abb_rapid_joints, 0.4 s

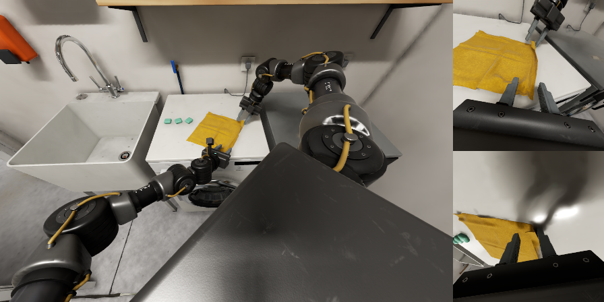R joints 86 73 -107 68 -59 31 149, 480 -593 25, 20 40 -89, -82 -44 -38, 36. L joints 65 -21 -111 73 -1 -28 -99, 406 -375 36, 28 -86 -42, -95 -31 0, 40. Torso joints 746. Camera 101 -56 585, 42 -45 -79, -73 -68 0
T_ROB_R: MoveAbsJ [85.8,73.0,-106.8,68.2,-58.5,30.6,149.1], vmax, fine, tool0;
T_ROB_R: g_MoveTo 35.7;
T_ROB_L: MoveAbsJ [64.7,-20.9,-110.7,72.6,-1.1,-28.0,-99.3], vmax, fine, tool0;
T_ROB_L: g_MoveTo 40.1;
Set_torso [746.2];

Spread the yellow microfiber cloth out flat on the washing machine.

T_ROB_R: MoveAbsJ [91.4,65.7,-113.9,65.7,-69.3,23.2,153.1], vmax, fine, tool0;
T_ROB_L: MoveAbsJ [67.2,-19.8,-108.4,74.2,-3.7,-27.7,-97.7], vmax, fine, tool0;
Set_torso [747.1];
